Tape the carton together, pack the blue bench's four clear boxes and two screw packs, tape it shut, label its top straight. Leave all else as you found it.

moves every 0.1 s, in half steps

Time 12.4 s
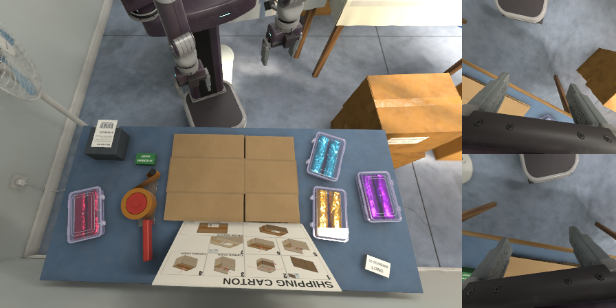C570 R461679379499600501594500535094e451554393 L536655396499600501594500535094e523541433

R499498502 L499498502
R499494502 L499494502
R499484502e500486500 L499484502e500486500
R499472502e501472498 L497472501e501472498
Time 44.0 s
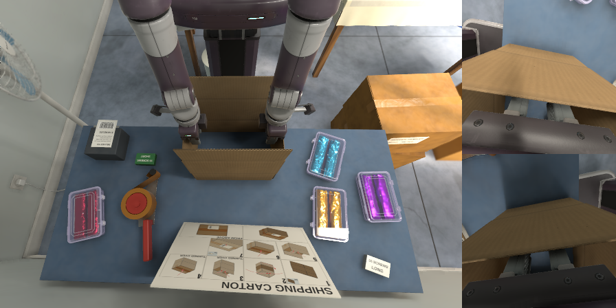C570 R469665325500600500500500600030e464540345 L527665325500600500500500400030e531541345

R552444503 L448446503
R545428503 L453430501
R531416502 L468416500
R516404501 L484404499
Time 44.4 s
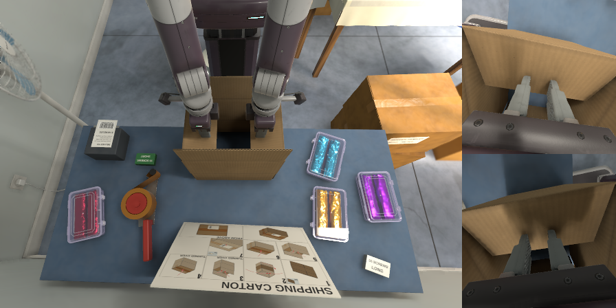C570 R478651325500600500500500600030e469529353 L517651325501600500500500400030e526530352

R508398503 L494398500
R503396503 L495396502
R504402495500500500500 L494402513
R508410477 L491410526
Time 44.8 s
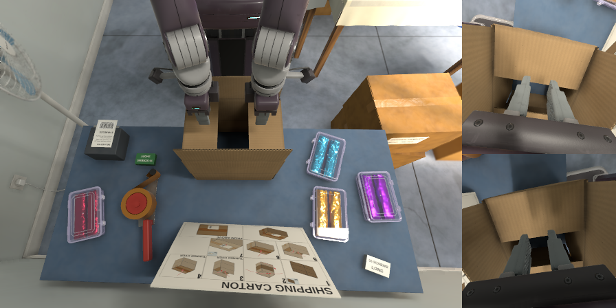C570 R479632325500600499500501600030e466515363 L516632325500600500500500400030e528515364

R512424453496500501500 L487426549
R515440431494500500500 L484442571
R513460414494500500500 L486462590
R508480405491500501500 L490478600
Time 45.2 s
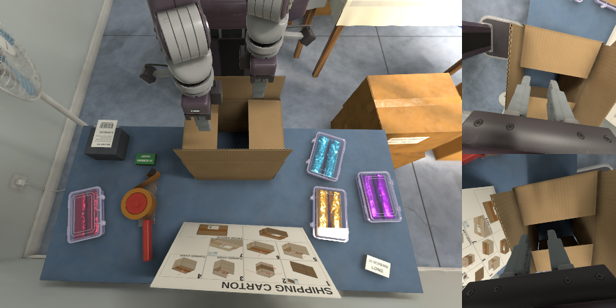C570 R482617311500600496500504600030e465514363 L513617340501600499500499400030e530505379

R503496406489500500500 L495494600
R500506409490500499500 L498506597
R500528428492500499500 L500530578
R499562460 L499562546
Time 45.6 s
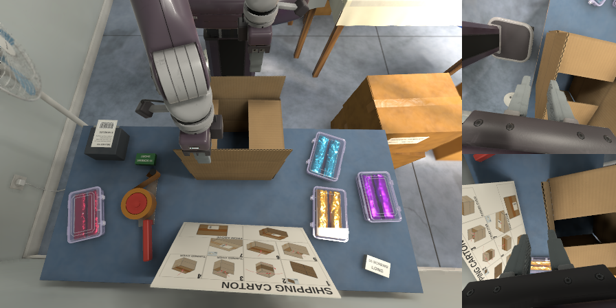C570 R482620292500600490500510600030e466523353 L513620359501600499500499400030e530502389

R500564483 L499564521
R498534495 L500532506
hold
L502498507499500502500
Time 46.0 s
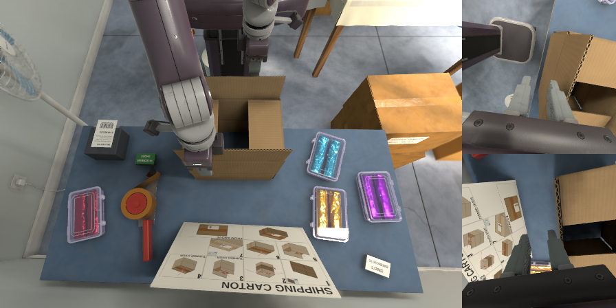C570 R482628289500599490500510599030e467528349 L513628360501600500500500400030e526506383

hold
R501498503
hold
hold
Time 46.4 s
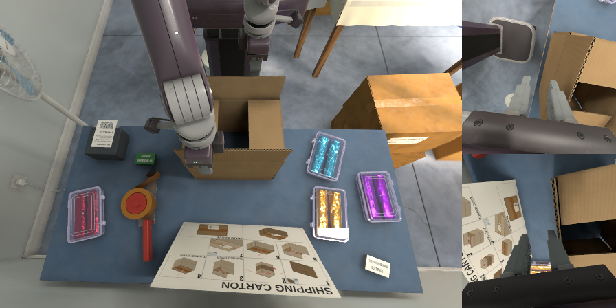C570 R482628290500599489500511599030e467528349 L513628361500600500500500400030e527506383

hold
R499500502 L497498501
hold
hold
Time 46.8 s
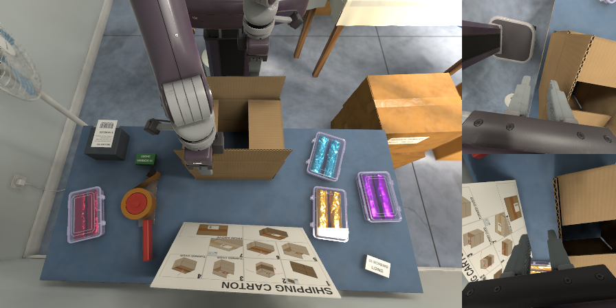C570 R482628290500599489500511599030e467528349 L513628361500600500500500400030e527506383

hold
R499500527502500501500 L502500477
R500502555504502501500 L502504452500502500500
R501508564504502499500 L503508442
